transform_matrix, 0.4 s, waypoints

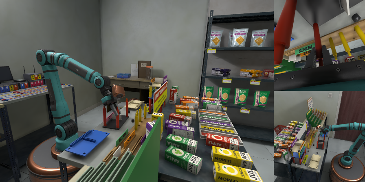R 532 233 103, 56 19 -81, -33 94 0, 17. Base. Camera 1304 -169 458, -79 56 -24, 57 82 1
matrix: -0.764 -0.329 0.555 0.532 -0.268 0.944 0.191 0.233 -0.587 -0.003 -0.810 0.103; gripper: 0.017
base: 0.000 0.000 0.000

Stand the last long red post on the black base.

matrix: -0.765 -0.329 0.554 0.532 -0.269 0.944 0.190 0.234 -0.586 -0.003 -0.810 0.103; gripper: 0.036
